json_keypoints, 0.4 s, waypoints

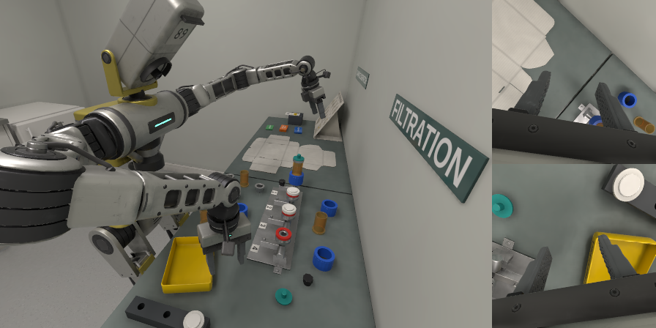R 375 -181 122, 3 -2 -100, -74 -67 -1, 63. L 526 500 329, 36 21 -91, 50 -87 0, 60. Base. Camera 534 -532 594, -27 84 -46, 95 31 1
{"right": {"points": [371.7, -179.0, 242.4, 405.9, -153.7, 122.8, 344.4, -208.8, 122.1]}, "left": {"points": [482.5, 474.2, 437.7, 545.9, 465.0, 328.6, 505.6, 534.6, 328.9]}, "base": [0.0, 0.0, 0.000]}

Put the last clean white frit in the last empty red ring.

{"right": {"points": [322.4, -265.7, 209.1, 365.6, -250.3, 90.8, 308.2, -309.7, 91.0]}, "left": {"points": [482.5, 473.8, 438.1, 545.9, 464.7, 329.0, 505.6, 534.3, 329.4]}, "base": [-0.1, 0.0, 0.000]}
